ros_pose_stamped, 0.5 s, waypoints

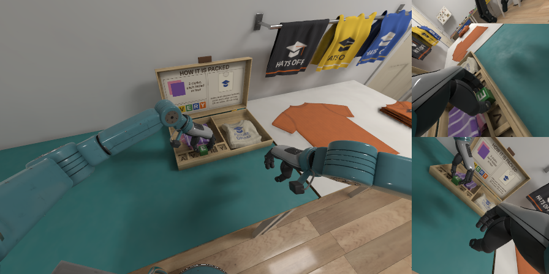R 447 -154 898, 0 0 -100, 91 42 0, 31, tips 15 24 124, 21 70 125, 4 70 126. L 545 91 843, 0 0 -100, -48 88 0, 28, tips 15 -26 124, 21 -68 125, 4 -69 125. Base. Head 10 47. Camera 161 13 1328, 68 12 -73, 17 -99 0
right_pose: {position: {x: 0.4469, y: -0.1544, z: 0.8979}, orientation: {x: -0.539, y: -0.842, z: -0.002, w: 0.001}}
right_gripper: {position: 0.0307}
right_thumb: {thumb_x: 0.0147, thumb_y: 0.0243, thumb_z: 0.1244}
right_index: {index_x: 0.0209, index_y: 0.0700, index_z: 0.1251}
right_middle: {middle_x: 0.0041, middle_y: 0.0701, middle_z: 0.1256}
left_pose: {position: {x: 0.5452, y: 0.0912, z: 0.8431}, orientation: {x: -0.249, y: 0.969, z: 0.002, w: 0.001}}
left_gripper: {position: 0.0275}
left_thumb: {thumb_x: 0.0152, thumb_y: -0.0264, thumb_z: 0.1238}
left_index: {index_x: 0.0212, index_y: -0.0685, index_z: 0.1250}
left_middle: {middle_x: 0.0040, middle_y: -0.0694, middle_z: 0.1250}
base: {forward: 0.0000, left: 0.0000, turn_left: 0.000}
head: {pan: 0.169, tilt: 0.815}

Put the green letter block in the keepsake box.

right_pose: {position: {x: 0.4470, y: -0.1543, z: 0.8988}, orientation: {x: -0.539, y: -0.842, z: -0.002, w: 0.001}}
right_thumb: {thumb_x: 0.0150, thumb_y: 0.0243, thumb_z: 0.1244}
right_index: {index_x: 0.0208, index_y: 0.0692, index_z: 0.1250}
right_middle: {middle_x: 0.0042, middle_y: 0.0686, middle_z: 0.1255}
left_pose: {position: {x: 0.5453, y: 0.0912, z: 0.8407}, orientation: {x: -0.244, y: 0.970, z: 0.002, w: 0.001}}
left_gripper: {position: 0.0132}
left_thumb: {thumb_x: 0.0159, thumb_y: -0.0375, thumb_z: 0.1211}
left_index: {index_x: 0.0208, index_y: -0.0613, index_z: 0.1239}
left_middle: {middle_x: 0.0042, middle_y: -0.0652, middle_z: 0.1239}
base: {forward: 0.0002, left: -0.0005, turn_left: 0.000}
